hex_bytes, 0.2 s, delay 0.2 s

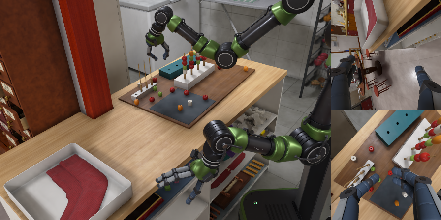R -67 651 1457, 16 96 25, 98 -18 7, 28, tips 0 -23 146, 12 22 146, -12 22 147. L -13 758 658, -78 60 -20, 58 80 15, 126, tips 0 75 145, 12 -74 147, -12 -74 147. Base. Camera 861, -3 56 83, 100 6 0

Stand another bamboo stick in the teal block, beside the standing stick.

6FB6368F07EE80F820C6B800800800800800800800800800800800800800800800000800800800800800800800800800800800800
